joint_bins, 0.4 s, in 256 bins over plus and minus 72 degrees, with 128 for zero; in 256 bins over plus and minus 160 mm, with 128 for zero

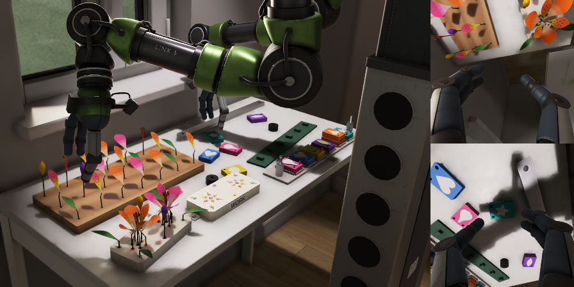R joints -7 18 58 18 -112 29, 485 -142 66, 0 0 -100, 93 -36 0, 63, tips 0 -41 145, 12 40 147, -12 40 147. L joints 31 -14 117 -32 -112 -56, 317 422 195, 24 14 -96, -92 35 -18, 64, tips 0 41 146, 12 -40 147, -12 -40 147. Torso joints 763. Base. Camera -373 859 608, 59 -69 -43, -75 -66 4

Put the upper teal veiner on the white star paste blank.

128 128 128 128 128 128 129 128 128 128 128 128 128 128 128 128 128 128 128 128 128 128 130 128 128 128 128 128 128 128 128 128 128 128 128 128
